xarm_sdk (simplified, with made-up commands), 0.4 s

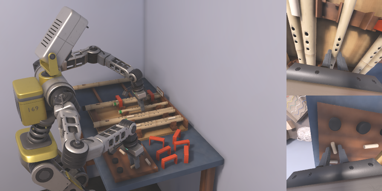R 284 -377 38, 17 5 -98, -26 97 0, 25. L 529 35 57, 17 -2 -99, 10 99 0, 19. Base. Camera -226 -1457 988, 41 79 -45, 89 -46 0
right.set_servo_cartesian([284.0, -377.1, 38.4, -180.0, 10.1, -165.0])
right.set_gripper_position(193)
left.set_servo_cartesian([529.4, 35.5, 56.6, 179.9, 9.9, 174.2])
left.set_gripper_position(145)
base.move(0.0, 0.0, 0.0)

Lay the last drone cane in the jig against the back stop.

right.set_servo_cartesian([284.2, -377.1, 38.7, -180.0, 10.1, -165.0])
right.set_gripper_position(61)
left.set_servo_cartesian([530.3, 35.2, 56.6, 179.9, 9.9, 174.2])
left.set_gripper_position(323)
